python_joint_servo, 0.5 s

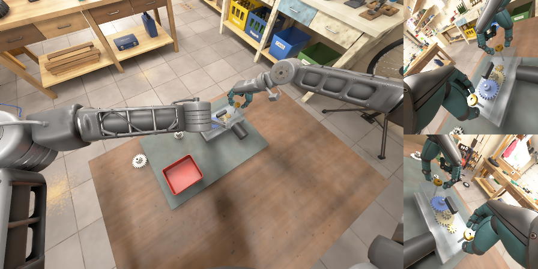R joints 113 51 -125 93 124 -40 -32, 589 -219 107, -1 0 -100, 56 83 0, 33, tips 15 23 124, 24 71 126, 6 71 125, -10 41 66. L joints 99 18 -102 104 59 -71 84, 514 -59 109, -1 0 -100, -98 20 1, 33, tips 15 -22 124, 24 -71 125, 7 -71 125, -10 -41 66. Torso joints 374. Base. Head -8 64. Camera 221 -8 597, 44 -6 -90, -13 -99 0
right.servo_j([1.976, 0.895, -2.185, 1.625, 2.162, -0.697, -0.564])
right.gripper.move(0.033)
right.move_thumb(0.015, 0.023, 0.124)
right.move_index(0.024, 0.071, 0.126)
right.move_middle(0.006, 0.071, 0.125)
right.move_ring(-0.010, 0.041, 0.066)
left.servo_j([1.728, 0.307, -1.786, 1.818, 1.028, -1.242, 1.462])
left.gripper.move(0.033)
left.move_thumb(0.015, -0.022, 0.124)
left.move_index(0.024, -0.071, 0.125)
left.move_middle(0.007, -0.071, 0.125)
left.move_ring(-0.010, -0.041, 0.066)
torso.move(0.374)
base.move(0.000, 0.000, 0.000)
head.move(-0.135, 1.112)

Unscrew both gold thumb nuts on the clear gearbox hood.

right.servo_j([2.240, 0.786, -2.503, 1.835, 1.531, -0.506, 0.655])
right.move_index(0.023, 0.070, 0.126)
right.move_middle(0.006, 0.070, 0.125)
right.move_ring(-0.010, 0.040, 0.065)
left.servo_j([1.701, 0.435, -1.771, 1.797, 1.238, -0.880, 0.742])
left.gripper.move(0.034)
left.move_index(0.023, -0.071, 0.125)
left.move_ring(-0.010, -0.041, 0.065)
